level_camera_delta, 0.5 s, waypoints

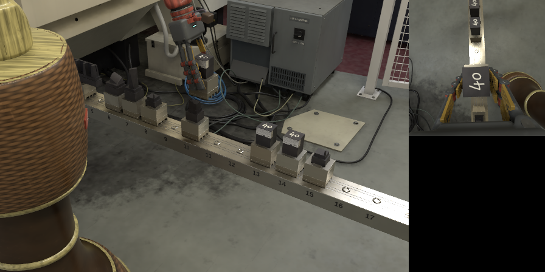R -3 576 1184, 29 94 -19, -55 0 -83, 55. Base. Camera 1378, 0 55 84, 100 0 0

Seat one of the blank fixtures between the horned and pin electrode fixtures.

R413530558500500500489 B500500500
